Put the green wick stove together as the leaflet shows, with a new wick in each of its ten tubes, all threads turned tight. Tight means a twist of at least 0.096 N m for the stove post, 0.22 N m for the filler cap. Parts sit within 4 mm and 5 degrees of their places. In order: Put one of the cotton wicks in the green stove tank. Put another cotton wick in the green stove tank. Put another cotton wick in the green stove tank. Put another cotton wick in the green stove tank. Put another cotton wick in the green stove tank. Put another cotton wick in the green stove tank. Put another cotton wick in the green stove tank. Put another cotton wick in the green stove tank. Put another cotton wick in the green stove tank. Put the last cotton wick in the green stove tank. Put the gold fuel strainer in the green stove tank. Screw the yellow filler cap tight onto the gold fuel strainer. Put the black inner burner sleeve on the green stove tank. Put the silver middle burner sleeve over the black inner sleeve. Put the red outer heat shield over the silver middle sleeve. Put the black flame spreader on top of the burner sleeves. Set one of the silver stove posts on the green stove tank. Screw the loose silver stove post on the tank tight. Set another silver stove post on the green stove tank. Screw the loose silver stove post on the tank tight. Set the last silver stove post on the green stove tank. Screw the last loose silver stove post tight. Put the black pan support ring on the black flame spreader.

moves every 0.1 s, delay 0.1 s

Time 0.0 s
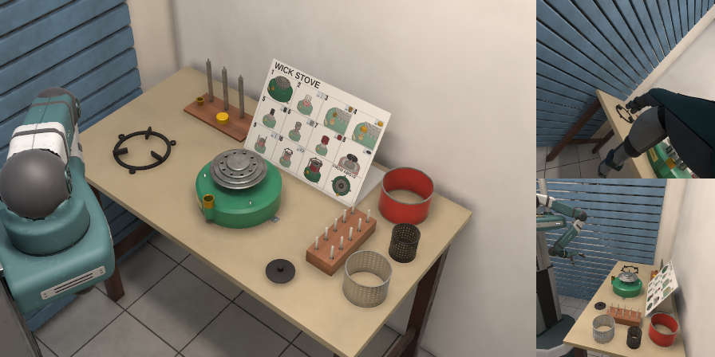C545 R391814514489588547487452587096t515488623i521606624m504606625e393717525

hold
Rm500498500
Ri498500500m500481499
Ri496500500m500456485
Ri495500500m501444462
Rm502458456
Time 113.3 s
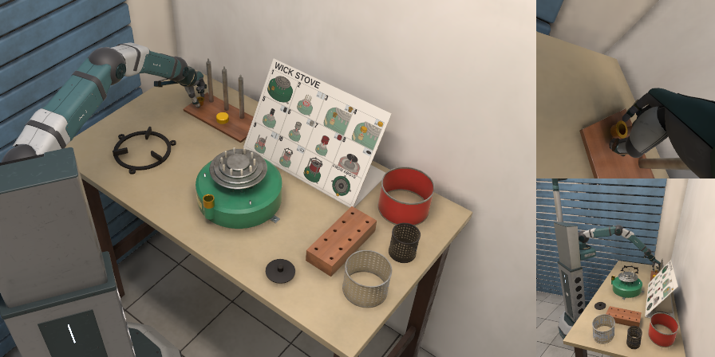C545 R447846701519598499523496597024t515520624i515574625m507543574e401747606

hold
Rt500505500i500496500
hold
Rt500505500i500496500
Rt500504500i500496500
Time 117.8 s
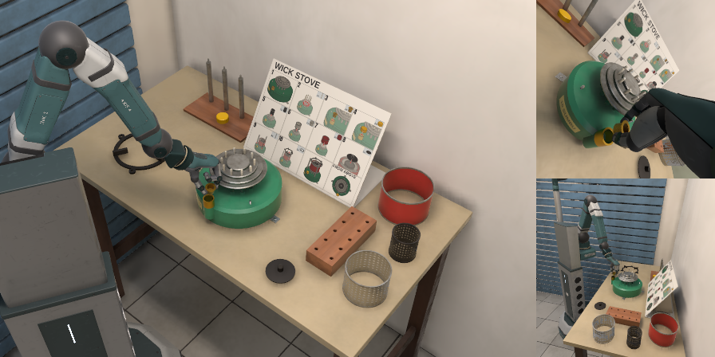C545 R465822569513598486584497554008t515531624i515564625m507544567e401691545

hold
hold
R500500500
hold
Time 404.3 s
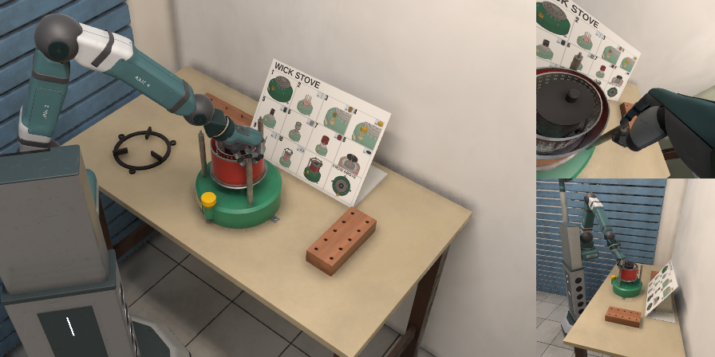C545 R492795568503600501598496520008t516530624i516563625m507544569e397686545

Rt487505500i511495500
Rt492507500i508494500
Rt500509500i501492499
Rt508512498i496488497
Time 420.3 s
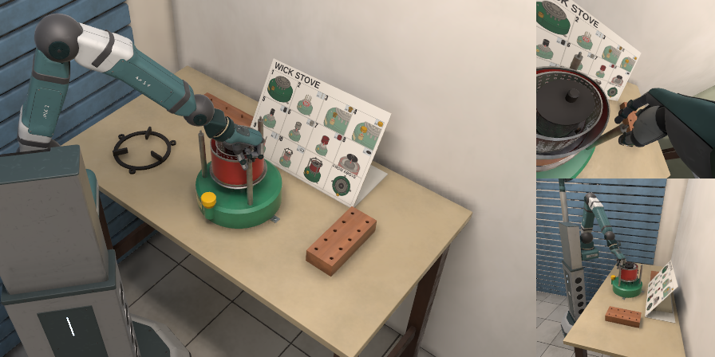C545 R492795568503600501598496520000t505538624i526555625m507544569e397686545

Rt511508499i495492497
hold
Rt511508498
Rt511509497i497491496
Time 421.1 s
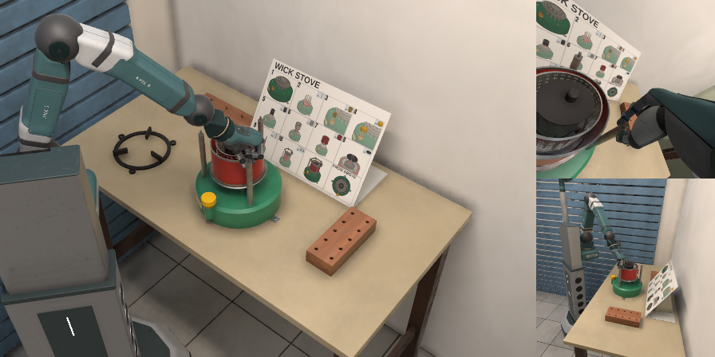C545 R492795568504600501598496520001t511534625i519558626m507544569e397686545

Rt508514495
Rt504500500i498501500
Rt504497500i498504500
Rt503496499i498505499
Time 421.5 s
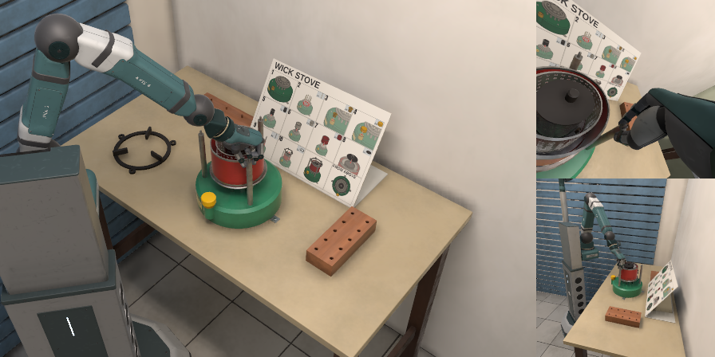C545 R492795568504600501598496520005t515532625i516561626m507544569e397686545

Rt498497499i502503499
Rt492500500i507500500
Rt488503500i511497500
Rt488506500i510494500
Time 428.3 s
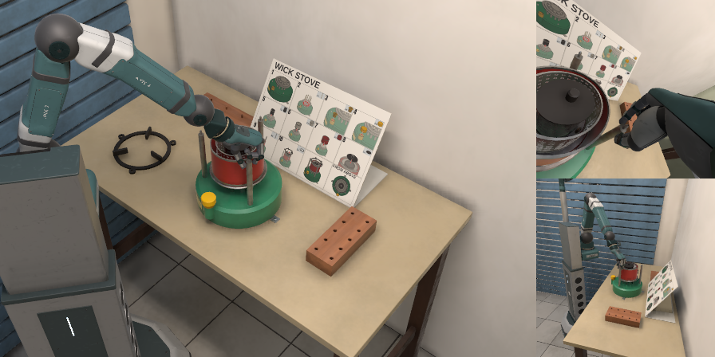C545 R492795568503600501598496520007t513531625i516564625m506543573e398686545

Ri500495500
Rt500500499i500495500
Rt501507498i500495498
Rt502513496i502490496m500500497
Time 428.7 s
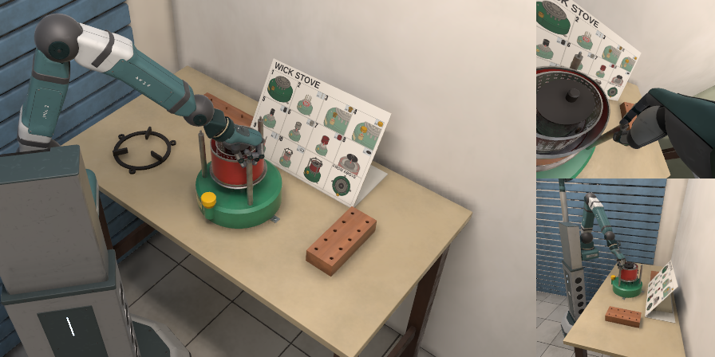C545 R492795568503600501598496520003t514533625i516560626m506543574e397686545

Rt502520494i502486494
hold
Rt502518494i502486495m501500497
Rm501500497
Rm500500497
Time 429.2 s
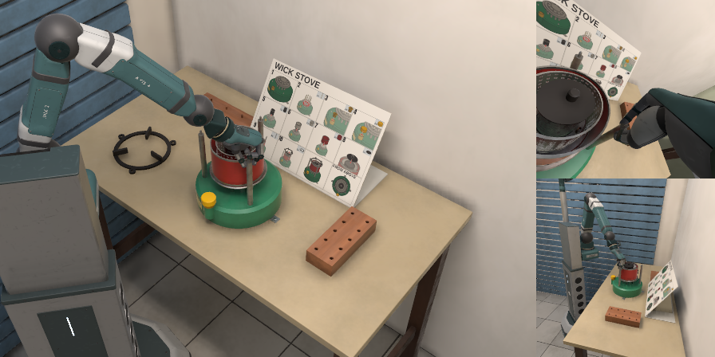C545 R492795568503600501598497520001t514535625i516560625m506543570e398686545

Rm500500497
hold
Rm500500497
hold
Rm500500497
hold
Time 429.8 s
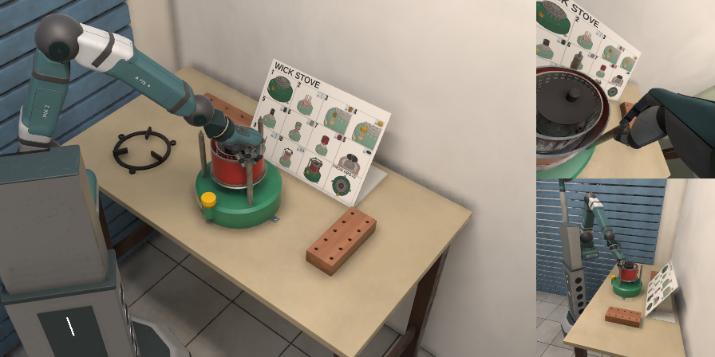C545 R492795568503600501598497520002t514535625i516560625m507544564e398686545

hold
Rm500501498
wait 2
Rt502511496i502489496m500499502
Rt500498500i500502500m500499503
Rt499495500i501505500m500499504
Rt495497500i504504500
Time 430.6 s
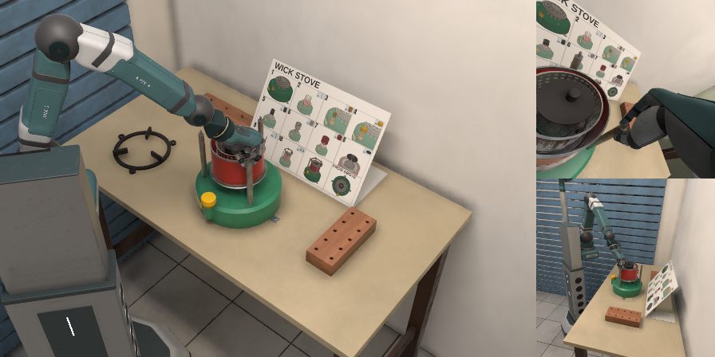C545 R492795568503600501598496520004t514533625i516561625m507544565e398686545

Rt491501500i509500500m500500502
Rt489505500i511496500m500500502
Rt492507500i508494500
Rt499509500i502492499m500500502
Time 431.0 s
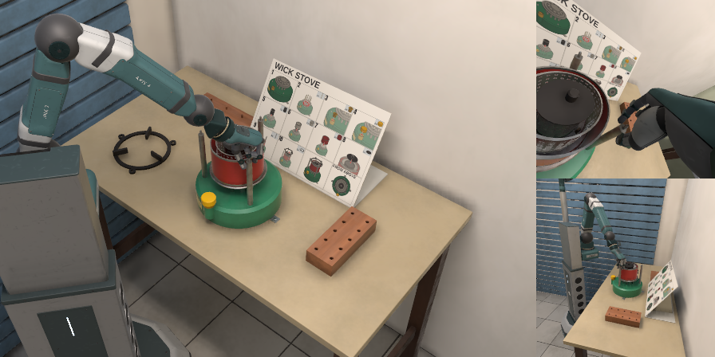C545 R492795568504600501598496520004t504533625i526561625m507543568e398686545

Rt508512499i496488497
Rt512515497i493485495
Rt515510498i495490496
Ri496490496m500500501
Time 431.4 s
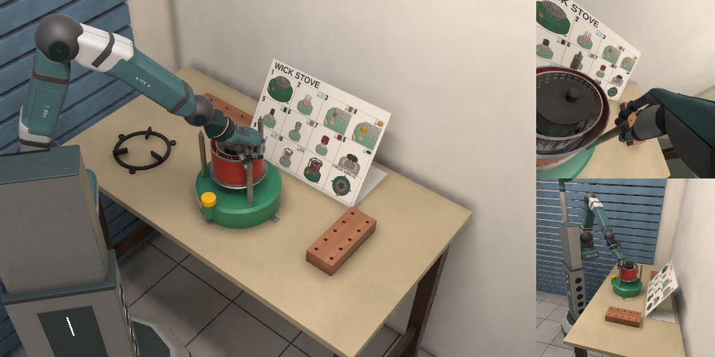C545 R492795568503600501598496520000t505539625i524555625m507543569e398686545

Rt514510497i497490496
Rt513512496i496489495
Rt513514495
Rt513515495i496487494
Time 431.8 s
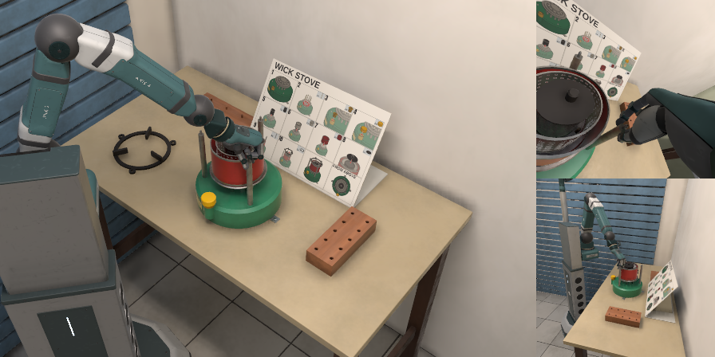C545 R492795568504600501598496520000t507536625i522557625m507543570e398686545

Rt512517494
hold
hold
Rt502500499i498502500
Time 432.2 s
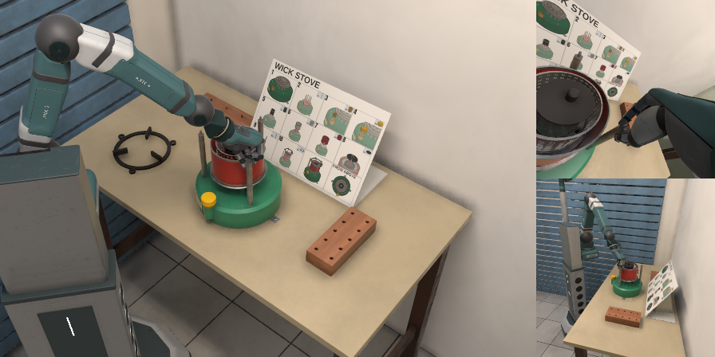C545 R492795568503600501598496520001t513534625i517559625m507543570e398686545

Rt502497499i498505500
Rt502496500i498505500
Rt499497500i502503500
Rt493500500i507501500
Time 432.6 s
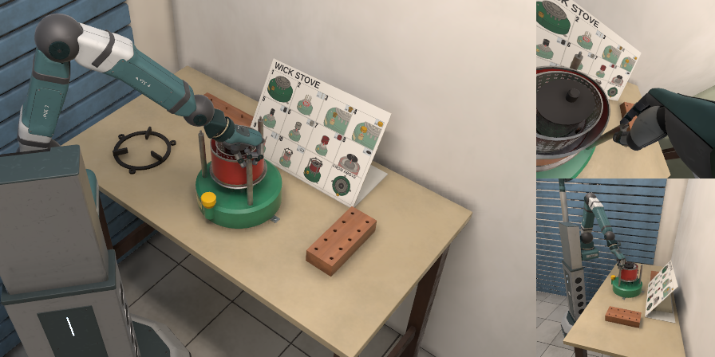C545 R492795568503600501598496520007t515531625i515563625m507544570e398686545

Rt488504500i511497500
Rt488507500i510494500
Rt495508500i505493500
Rt504511499i498489498
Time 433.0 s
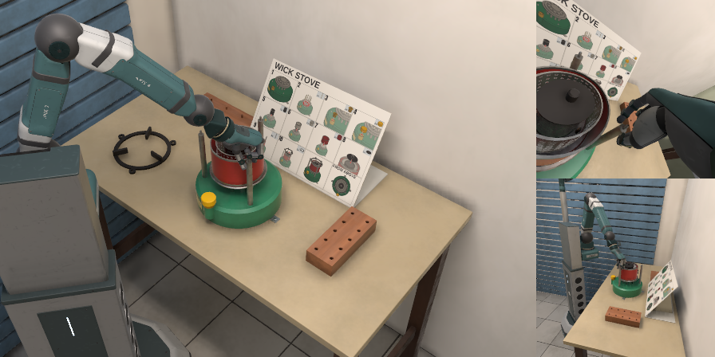C545 R492795568503600501598496520002t502534625i527560625m507544570e398686545

Rt512515497i494486495
Rt513515497i494485495
Rt513508498i496491496
hold
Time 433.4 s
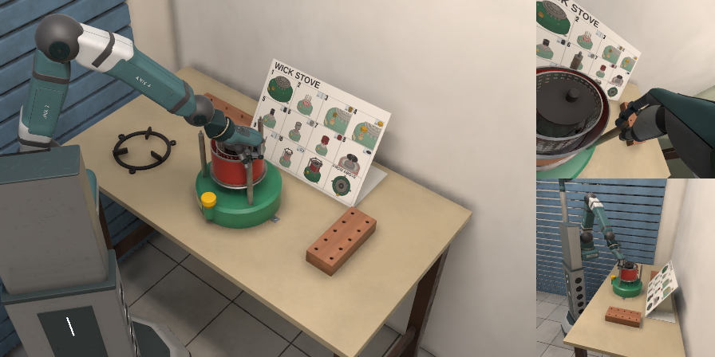C545 R492795568504600501598496520000t505541625i524555625m507544570e398686545

Rt513510497i496490495
Rt513512496
Rt512514495i496487494
Rt512515494
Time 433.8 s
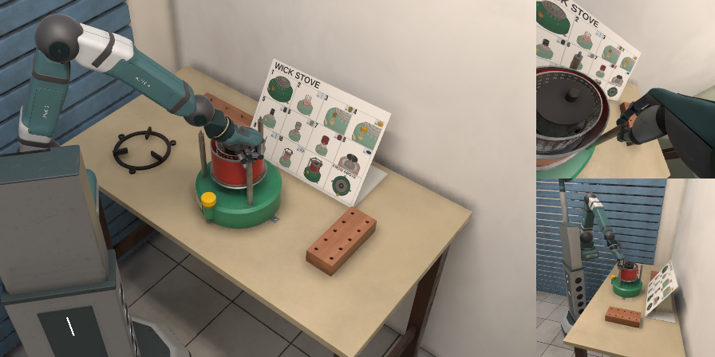C545 R492795568503600501598496520000t509536625i521558625m507544570e398686545

Rt511517494i498485494
hold
hold
Rt503498500i498503500
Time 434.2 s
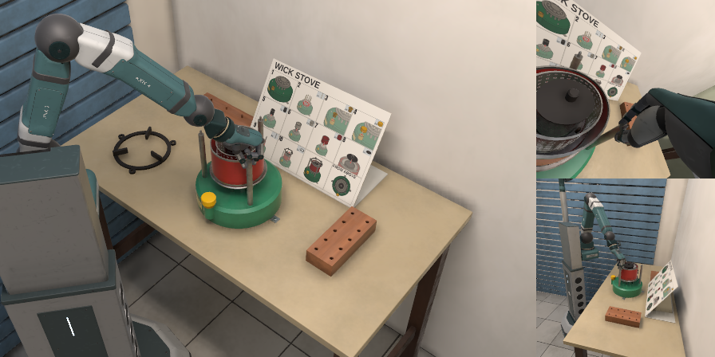C545 R492795568503600501598496520001t513535625i516559625m507544570e398686545

Rt503495500i499506500
Rt501496499
Rt496499499i505503499
Rt490502500i510498500
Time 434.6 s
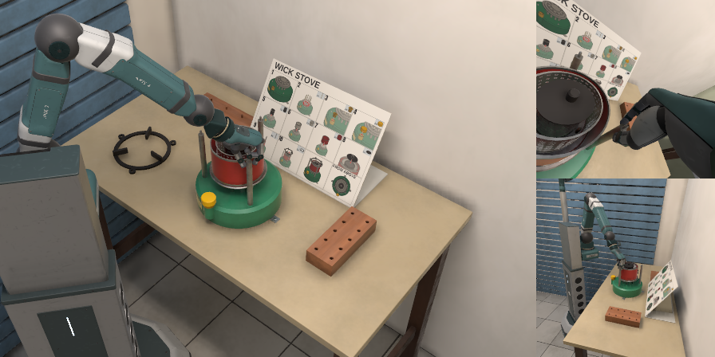C545 R492795568503600501598496520008t515531625i516564625m507544570e398686545

Rt487506500i511495500
Rt491507500i507493500
Rt500510499i501491498
Rt509513498i495487496
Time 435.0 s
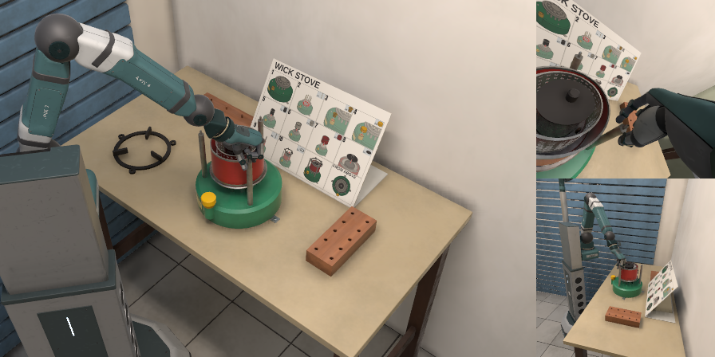C545 R492795568503600501598496520000t502536625i527559625m507544570e398686545

Rt514515497i494485495
Rt514509499i495490497
hold
Rt514510498
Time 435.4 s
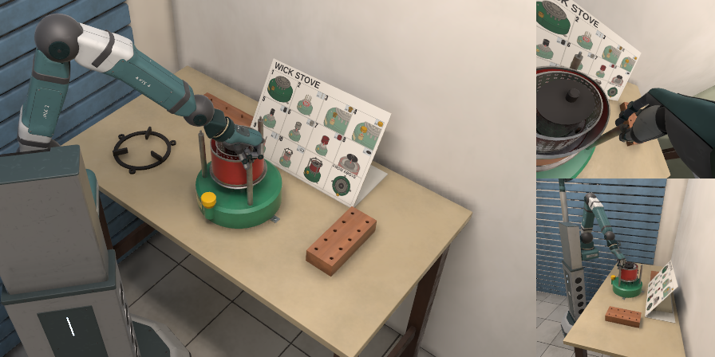C545 R492795568504600501598496520000t506538625i523556625m507544570e397686545

Rt513512496i496489495
Rt513514495i497488494
Rt512516494i497487494
Ri498486494
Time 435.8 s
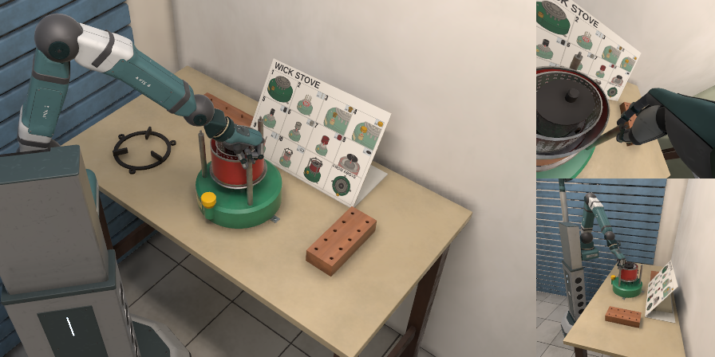C545 R492795568504600501598496520000t509536625i520558625m507544570e398686545

Rt511517494i498485494
hold
Rt506499500i498503500
Rt506496500i499506500
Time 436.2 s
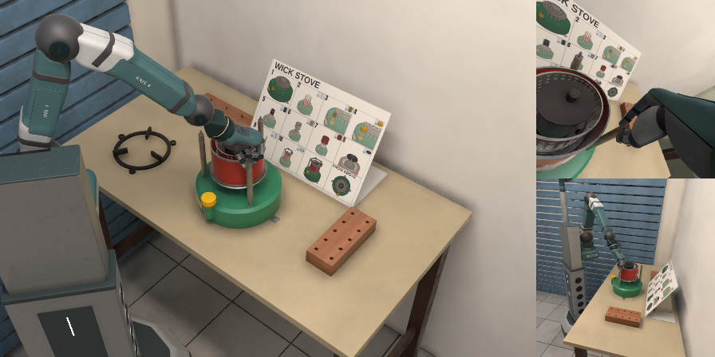C545 R492795569504600501598496520001t509534625i516558625m507544570e398686545

Rt506496500i499506500
Rt500498500i503503500
Rt492501500i508500500
Rt488505500i511496500
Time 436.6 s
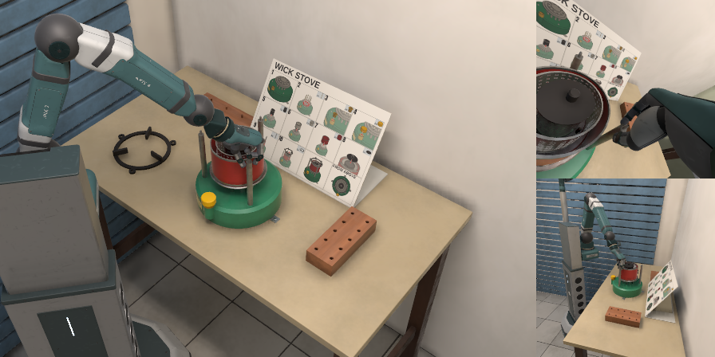C545 R492795568503600501598496520007t512531625i519564625m507544570e398686545

Rt489507500i510494500
Rt497508499i504493499
Rt506512499i497489498
Rt512515497i493485495
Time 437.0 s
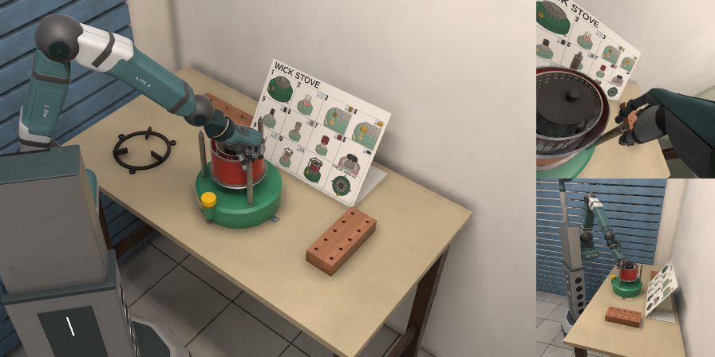C545 R492795568503600501598496520000t504539625i526556624m507544570e398686545

Rt515509499i495489497
Rt514509498i496490496
Rt514510498
Rt514511497i496490495
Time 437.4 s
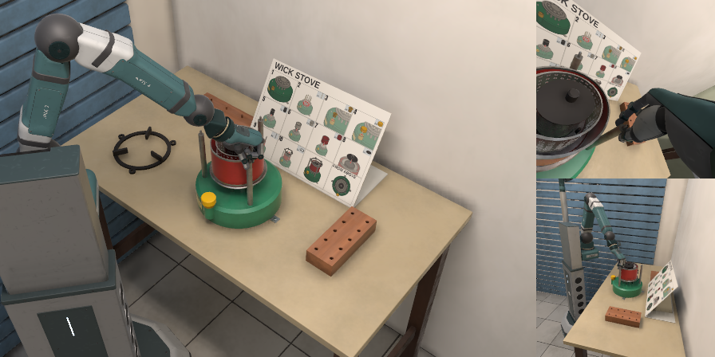C545 R492795568504600501598496520000t505539625i523555625m507544570e398686545

Rt514512496i496489495
Rt515513495
Rt515514495i497488495
Rt516515495
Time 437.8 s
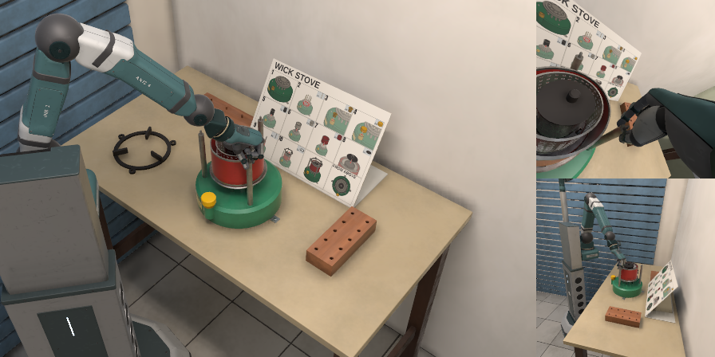C545 R492795569504600501598496520000t504537624i520555625m507544570e398686545

Rt516516495
Rt511498501i497504501
Rt511496501i497507501
Rt511494501i497509500
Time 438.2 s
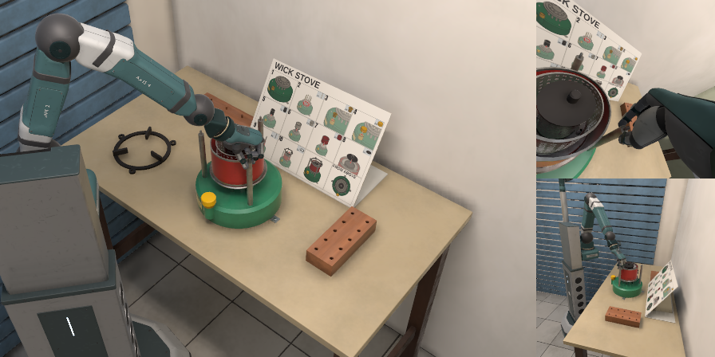C545 R492795569504600501598496520003t510533625i516560626m507544570e398686545

Rt503497500i500504499
Rt495499500i506502500
Rt489503500i510497500
Rt488506500i511494500
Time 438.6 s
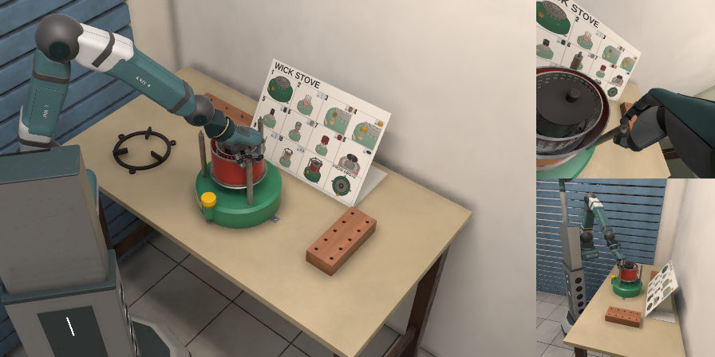C545 R492795568503600501598496520006t506532625i523562625m507544570e398686545

Rt493508500i506493500
Rt503511499i500491498
Rt511515498i495486496
Rt514515497i494485495
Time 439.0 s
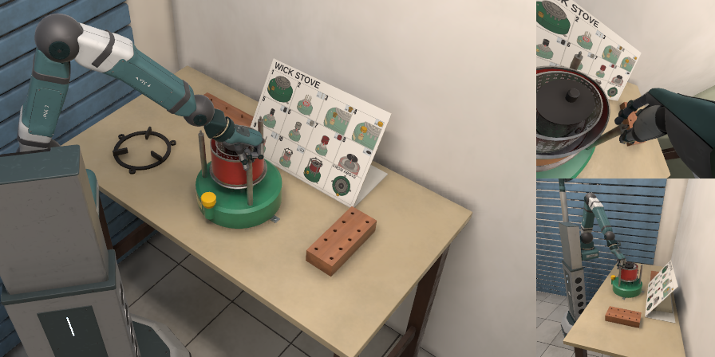C545 R492795568503600501598497520000t504540625i526555624m507544570e398686545

Rt514509499i495490497
Rt514509498i495490496
Rt514510497
Rt514512496i497489495
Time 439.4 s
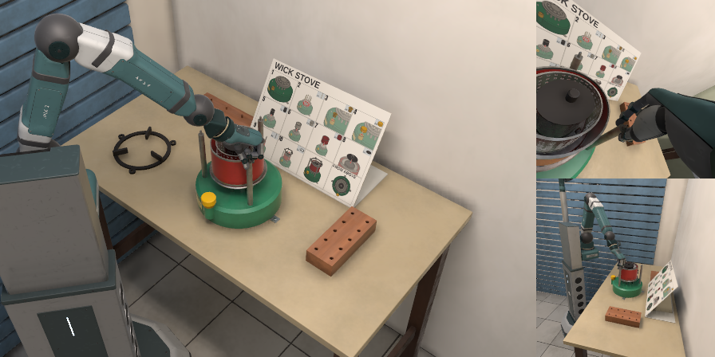C545 R492795568504600501598496520000t505538625i522555625m507544570e397686545

Rt515513495i497489494
Rt515515495i497488494
hold
Rt515516495i498487495
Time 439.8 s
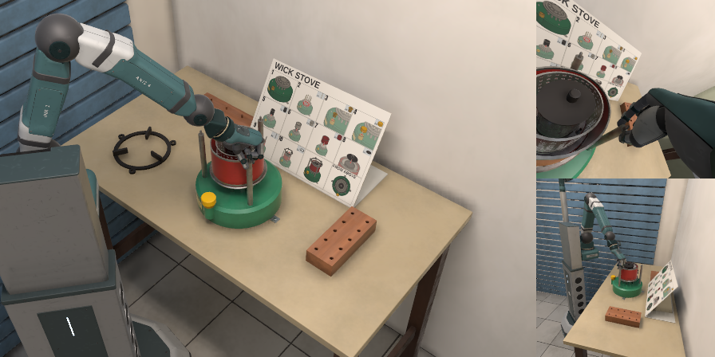C545 R492795569503600501598496520000t504537624i519556624m507544570e398686545

hold
Rt512512496i499491496
Rt512502499i498501499
Rt513494501i498508500
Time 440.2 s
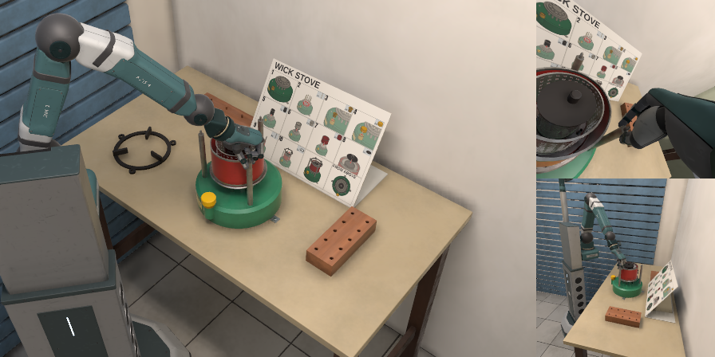C545 R492795569503600501598496520001t505535623i516558624m507544570e398686545

Ri498508501
Rt506496501
hold
Ri500501500
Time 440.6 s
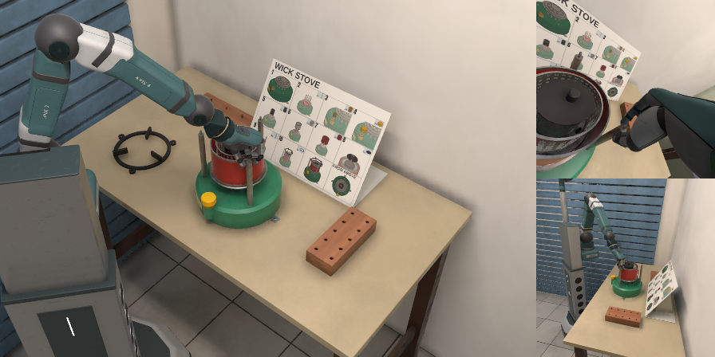C545 R492795568503600501598496520008t515530625i515564625m507544570e398686545

hold
Rm500500502
Rm500499503
Rt501500500
R500497500m499500502
R500488500
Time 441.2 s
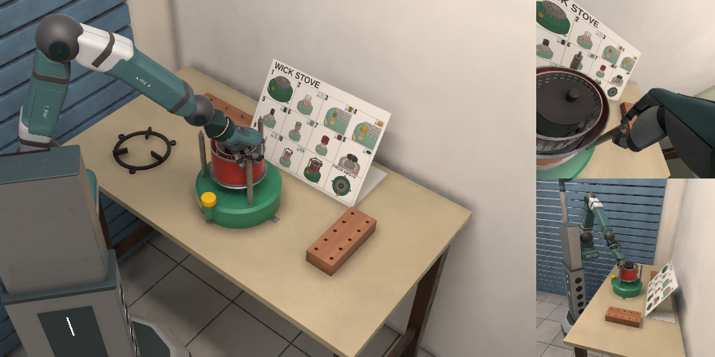C545 R492795568503600501598496520009t515530625i515565625m507543573e397686545

R500478501i500499500
R499468502m500501501
R497467508500498500500t500490499i500509500
R494474521500495500500t500479499i500521500
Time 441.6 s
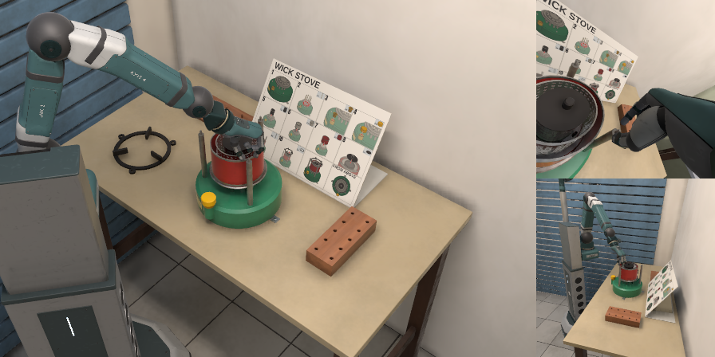C545 R492785569504600501598496520009t515529625i515564625m506543574e390684544

R491486535499491500500t500480500
R488499546499488501500
R486508553498487502500
R485514556498486502500
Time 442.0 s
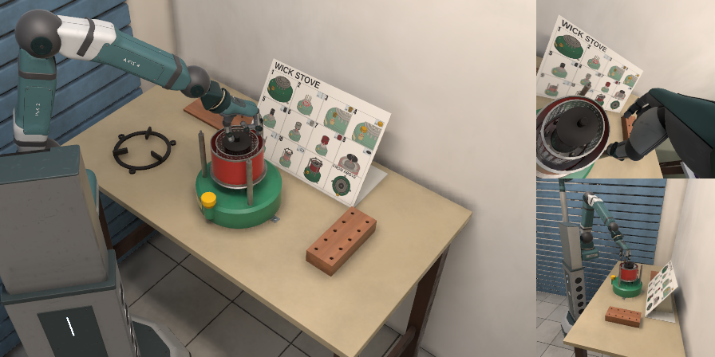C545 R488781583503600500594497533040t515509625i515585625m506544574e390684547

R485518556498486502500
R484519556498486502500
R483520555498487501500
R480521554499487501500
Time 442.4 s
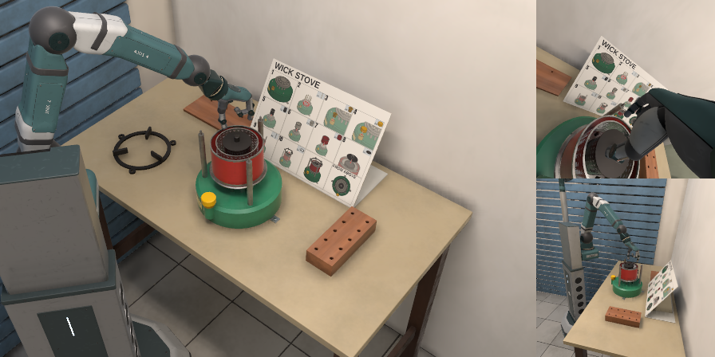C545 R483788605500600497586501552041t515508625i515585625m506544574e396686554

R476522552498487501500
R472522550498486501500
R469523547498487501500
R465523544498487501500
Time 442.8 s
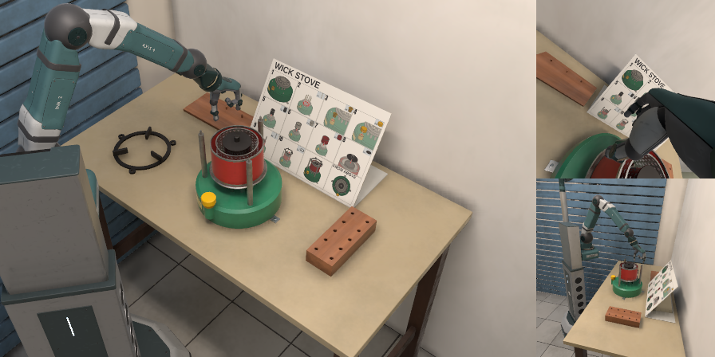C545 R472797627500600493573505569041t515508625i515585625m506544574e399690564

R461523541498487501500
R458522538498487501500
R455522534498487501500
R452521530498487501500
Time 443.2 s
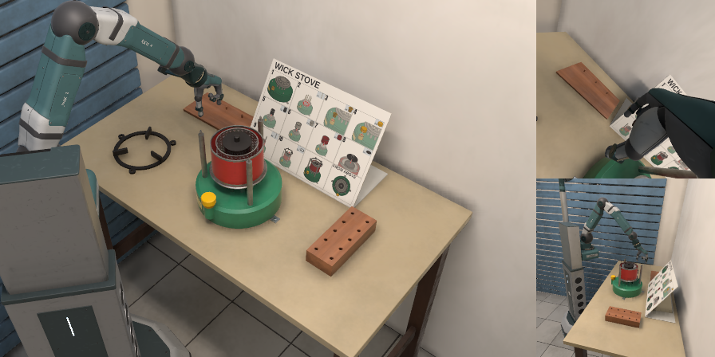C545 R458805640500599490560508579041t515508625i515585625m506544574e398693572

R450521527498487501500
R448521524498486500500
R447522521498486500500
R448522520498487501500
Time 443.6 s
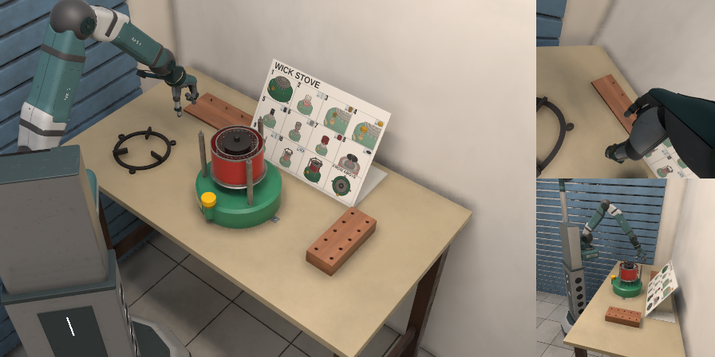C545 R436815651502599486541511590041t515508625i515585625m506544574e394695580

R449524520498487501500
R450527519498487500500
R453531517498488500500
R460534515499491500500
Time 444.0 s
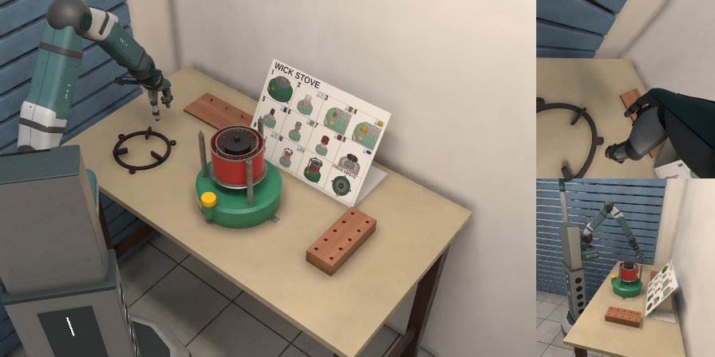C545 R417826658505599483524515596041t515508625i515585625m506544574e390700589

R469534512500493500500
R481528507
R491518503
R496508501
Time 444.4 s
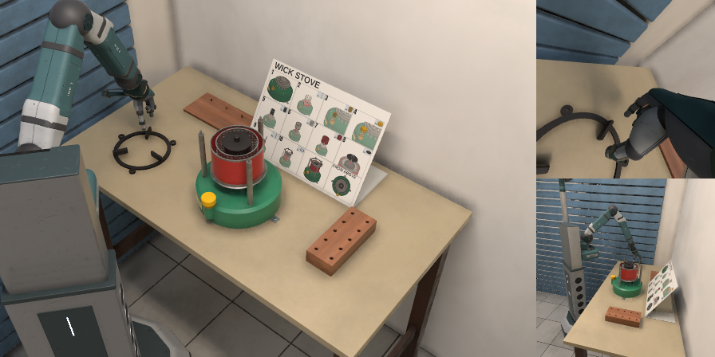C545 R409837662506598484518515597041t515508625i515585625m506544574e389707597

R499502500500500500500
hold
R500500500
hold
hold
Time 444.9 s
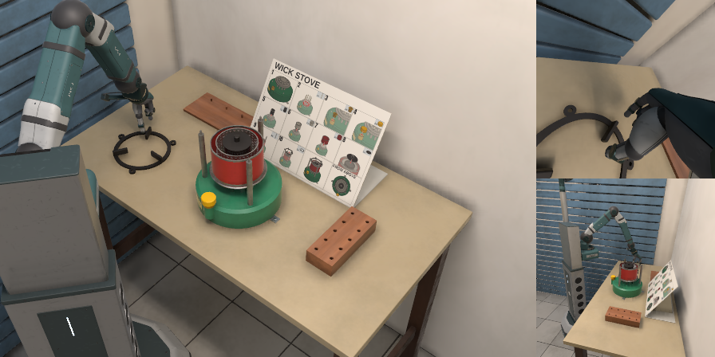C545 R408839662506598484518515597041t515508625i515585625m506544574e389707598

hold
R500506500
R499512500
R499518500
R500519500
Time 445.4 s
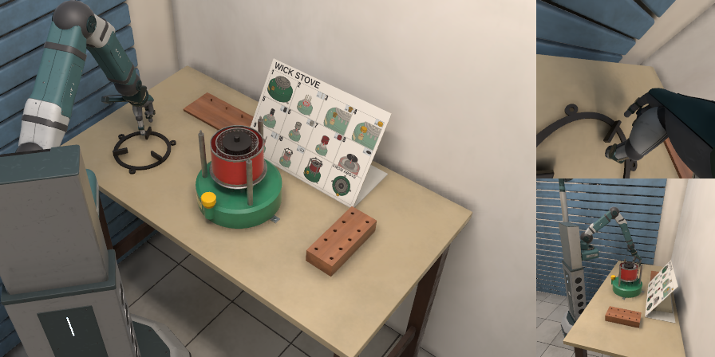C545 R408843662505598484518515597041t515508625i515585625m506544574e390710600

R500517500
R500513500
hold
R500502500
